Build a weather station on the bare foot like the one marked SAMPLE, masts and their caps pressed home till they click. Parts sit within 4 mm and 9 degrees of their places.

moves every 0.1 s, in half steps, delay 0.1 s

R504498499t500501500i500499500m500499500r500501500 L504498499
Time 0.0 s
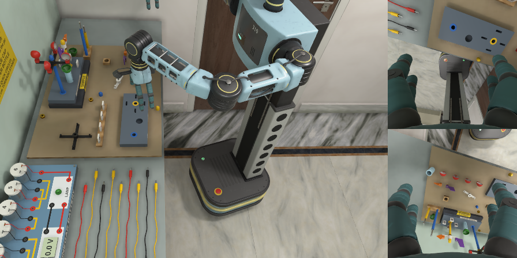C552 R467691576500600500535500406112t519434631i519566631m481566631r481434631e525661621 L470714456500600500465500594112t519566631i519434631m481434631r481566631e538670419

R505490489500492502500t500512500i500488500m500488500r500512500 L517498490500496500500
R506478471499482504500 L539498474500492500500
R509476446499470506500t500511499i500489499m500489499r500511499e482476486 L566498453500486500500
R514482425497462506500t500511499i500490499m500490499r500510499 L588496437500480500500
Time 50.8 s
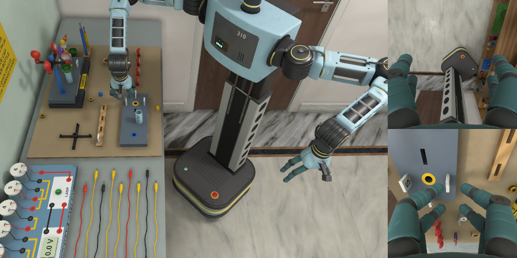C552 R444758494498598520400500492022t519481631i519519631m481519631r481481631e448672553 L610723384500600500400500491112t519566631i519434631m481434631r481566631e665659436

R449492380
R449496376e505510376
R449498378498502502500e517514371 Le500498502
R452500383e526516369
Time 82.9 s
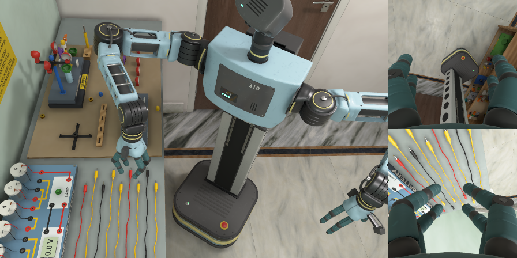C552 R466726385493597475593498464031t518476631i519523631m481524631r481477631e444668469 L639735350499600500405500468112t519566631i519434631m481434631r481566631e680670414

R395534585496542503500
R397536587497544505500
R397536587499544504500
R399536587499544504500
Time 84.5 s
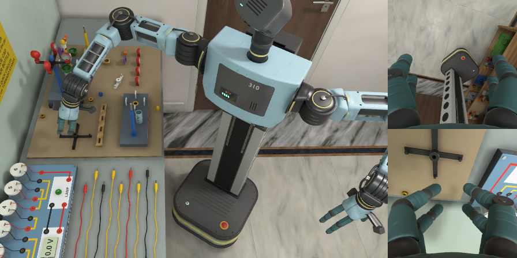C552 R396750442465593493518499402031t518476631i519523631m481524631r481477631e450682512 L639735350500600500405500468112t519566631i519434631m481434631r481566631e680670414

R403534586501544508500
R403534584501544506500
R403534584501544506500
R402534582501544508500e480500454
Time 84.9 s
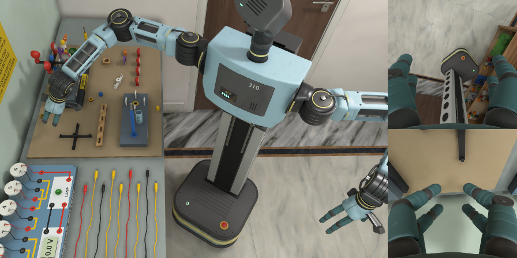C552 R379756457462592503493500400031t518476631i519523631m481524631r481477631e449682510 L639735350500600500405500468112t519566631i519434631m481434631r481566631e680670414

R408532577501542508500e478500442 Le498492498
R415532572503538508500e477502437
R428530560503534506500
R440530549503528506500
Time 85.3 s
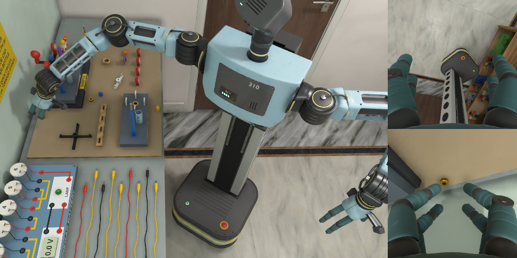C552 R364763470461591513469500405031t518476631i519523631m481524631r481477631e446683502 L638735350500600500405500468112t519566631i519434631m481434631r481566631e680670414

R458530534501522506500
R474530520501516504500
R487522508
hold
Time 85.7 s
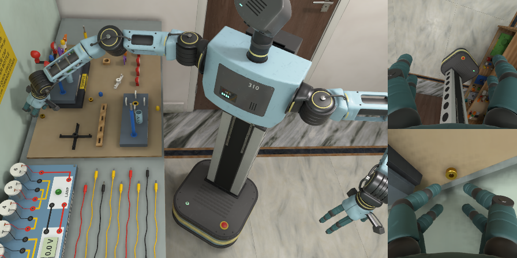C552 R357768476461590519457500410031t518476631i519523631m481524631r481477631e444686491 L638735350500600500405500468112t519566631i519434631m481434631r481566631e680670414

R500502500500502502500
hold
hold
hold
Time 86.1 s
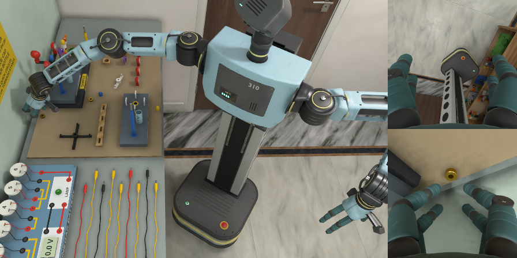C552 R356769476461590519456500410031t518476631i519523631m481524631r481477631e443687489 L638735350500600500405500468112t519566631i519434631m481434631r481566631e680670414

R502514502
R505528503
R505534503
R504530501
